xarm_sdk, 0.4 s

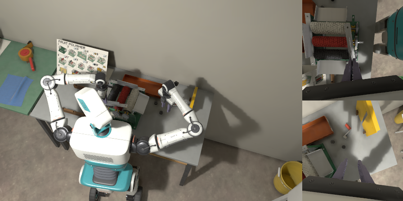R 384 -336 216, 0 -1 -100, -65 -76 1, 41. L 367 77 222, 0 1 -100, -100 -2 0, 3. Base. Camera -559 -346 1832, 52 6 -85, 15 -99 2
right.set_servo_cartesian([384.4, -335.9, 215.7, 179.7, -0.2, -40.3])
right.set_gripper_position(274)
left.set_servo_cartesian([367.0, 77.0, 222.2, 179.9, 0.4, -88.8])
left.set_gripper_position(22)
base.move(0.0, 0.0, 0.0)

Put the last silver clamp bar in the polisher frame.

right.set_servo_cartesian([384.6, -335.8, 215.6, 179.7, -0.2, -40.3])
left.set_servo_cartesian([358.4, 22.2, 193.4, 180.2, 0.2, -98.2])
left.set_gripper_position(0)
base.move(-0.1, 0.0, 0.0)
